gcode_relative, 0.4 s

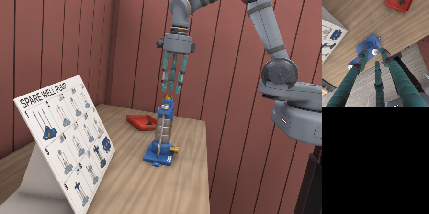R 550 -9 246, 0 1 -100, 12 -99 -1, 43. Base. Camera 461 1018 410, 11 -97 -23, -98 -14 13

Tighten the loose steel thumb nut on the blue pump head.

G91 G1 X-34.3 Y0.6 Z56.5 A-0.4 B0.0 C0.0 S90.4
